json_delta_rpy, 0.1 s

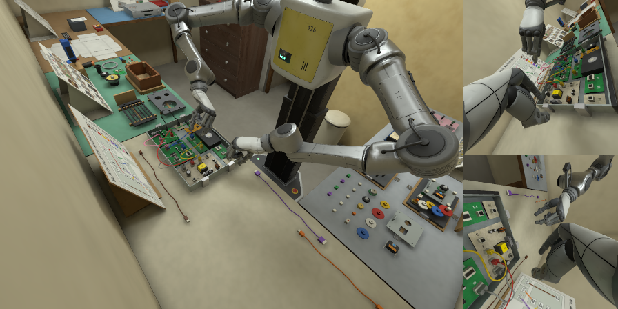R 571 -54 197, 66 16 -74, -24 97 0, 21, tips 14 25 134, 16 76 136, 7 47 80, -11 44 71. L 510 112 138, 26 -18 -95, -57 76 -30, 18, tips 15 -27 135, 16 -74 136, 7 -47 80, -11 -43 71. Base. Camera 896 491 760, -47 -48 -74, -77 63 7

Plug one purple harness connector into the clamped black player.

{"right": {"position": {"x": -0.5, "y": 1.4, "z": -0.3}, "rotation": {"roll": 0.3, "pitch": 0.2, "yaw": 0.4}}, "left": {"position": {"x": -3.6, "y": 8.1, "z": -2.5}, "rotation": {"roll": -2.3, "pitch": 2.9, "yaw": 2.2}}}
